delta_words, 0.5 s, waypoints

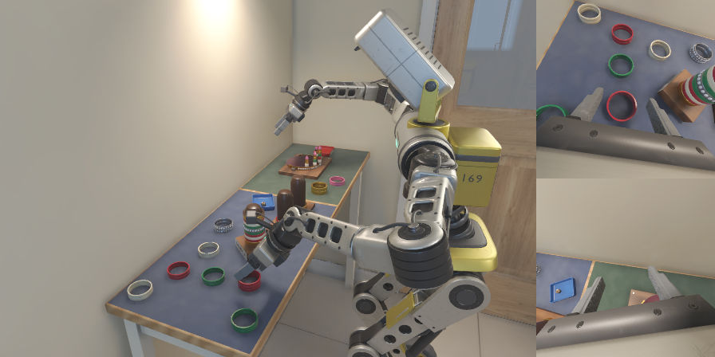R 24 445 1464, -67 74 4, 5 -1 100, 76. L -68 582 771, -60 74 29, 42 0 91, 76. Base. Camera 640, -1 41 91, 100 3 0

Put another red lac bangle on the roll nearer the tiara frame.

R right 0 L right 1 down 24 near 2 tipaway 0 B500500500
